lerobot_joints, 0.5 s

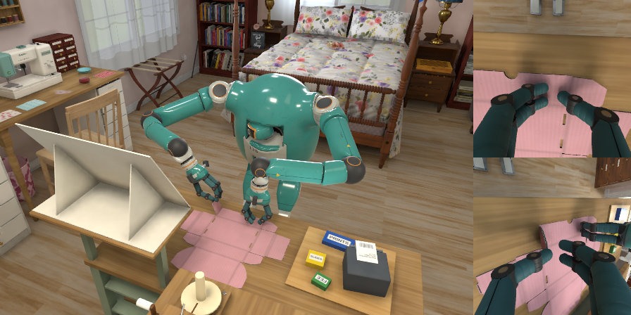R joints 72 64 -47 112 96 -63 -34, 469 -85 67, 2 61 -79, 1 79 61, 9, tips 0 -8 141, 12 18 146, -12 18 146. L joints 89 49 -65 106 78 -89 -16, 468 88 17, 1 -3 -100, 1 100 -3, 12, tips 0 16 143, 12 -13 145, -12 -13 145. Torso joints 403. Base. Camera 1393 395 884, -79 -33 -52, -39 92 1
{"right_j1.pos": 71.5, "right_j2.pos": 64.4, "right_j3.pos": -46.6, "right_j4.pos": 112.0, "right_j5.pos": 95.7, "right_j6.pos": -62.8, "right_j7.pos": -33.7, "right_grip.pos": 7, "right_thumb_x.pos": 0.0, "right_thumb_y.pos": -8.1, "right_thumb_z.pos": 140.8, "right_index_x.pos": 11.5, "right_index_y.pos": 17.9, "right_index_z.pos": 146.5, "right_middle_x.pos": -11.5, "right_middle_y.pos": 17.9, "right_middle_z.pos": 146.5, "left_j1.pos": 89.1, "left_j2.pos": 49.2, "left_j3.pos": -64.6, "left_j4.pos": 106.3, "left_j5.pos": 77.6, "left_j6.pos": -89.4, "left_j7.pos": -15.6, "left_grip.pos": 10, "left_thumb_x.pos": 0.0, "left_thumb_y.pos": 16.2, "left_thumb_z.pos": 142.5, "left_index_x.pos": 11.5, "left_index_y.pos": -13.4, "left_index_z.pos": 144.7, "left_middle_x.pos": -11.5, "left_middle_y.pos": -12.8, "left_middle_z.pos": 144.8, "t1.pos": 403.0, "forward.pos": 0.0, "left.pos": 0.0, "turn_left.pos": 0.0}

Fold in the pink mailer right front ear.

{"right_j1.pos": 69.6, "right_j2.pos": 57.7, "right_j3.pos": -47.5, "right_j4.pos": 109.9, "right_j5.pos": 92.8, "right_j6.pos": -56.9, "right_j7.pos": -33.7, "right_grip.pos": 30, "right_thumb_x.pos": 0.0, "right_thumb_y.pos": -38.5, "right_thumb_z.pos": 149.3, "right_index_x.pos": 11.5, "right_index_y.pos": 17.7, "right_index_z.pos": 146.6, "right_middle_x.pos": -11.5, "right_middle_y.pos": 17.7, "right_middle_z.pos": 146.6, "left_j1.pos": 88.2, "left_j2.pos": 48.9, "left_j3.pos": -64.9, "left_j4.pos": 105.9, "left_j5.pos": 77.0, "left_j6.pos": -87.9, "left_j7.pos": -16.1, "left_grip.pos": 9, "left_thumb_x.pos": 0.0, "left_thumb_y.pos": 15.5, "left_thumb_z.pos": 143.7, "left_index_x.pos": 11.5, "left_index_y.pos": -13.9, "left_index_z.pos": 145.1, "left_middle_x.pos": -11.5, "left_middle_y.pos": -13.7, "left_middle_z.pos": 145.5, "t1.pos": 401.9, "forward.pos": 0.0, "left.pos": 0.1, "turn_left.pos": 0.0}
